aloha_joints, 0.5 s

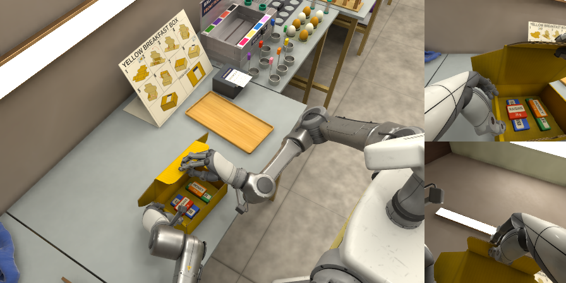R joints 47 32 -80 111 -59 -71 112, 585 60 1040, 84 43 -33, 37 0 93, 0, tips 17 43 134, 26 57 135, 7 58 135, -11 47 60. L joints 24 51 -41 126 32 -60 89, 580 150 895, 2 -62 -79, -98 -16 10, 59, tips 12 -13 134, 26 -89 136, 7 -89 136, -11 -44 71. Torso joints 722. Base. Camera 130 511 1969, 38 -49 -78, -79 -62 0
[0.415, 0.884, -0.711, 2.200, 0.562, -1.043, 1.547, 0.57, 0.012, -0.013, 0.134, 0.026, -0.089, 0.136, 0.007, -0.089, 0.136, -0.011, -0.044, 0.071, 0.829, 0.553, -1.393, 1.937, -1.038, -1.235, 1.958, 0.00, 0.017, 0.043, 0.134, 0.026, 0.057, 0.135, 0.007, 0.058, 0.135, -0.011, 0.047, 0.060, 0.722, 0.000, 0.000, 0.000]

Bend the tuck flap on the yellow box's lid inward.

[0.410, 0.876, -0.723, 2.182, 0.556, -1.036, 1.535, 0.58, 0.013, -0.014, 0.134, 0.023, -0.092, 0.135, 0.008, -0.089, 0.136, -0.011, -0.044, 0.071, 0.786, 0.541, -1.434, 1.875, -1.107, -1.237, 2.023, 0.07, 0.016, 0.036, 0.134, 0.026, 0.064, 0.136, 0.004, 0.063, 0.135, -0.011, 0.047, 0.060, 0.720, 0.000, 0.000, 0.000]
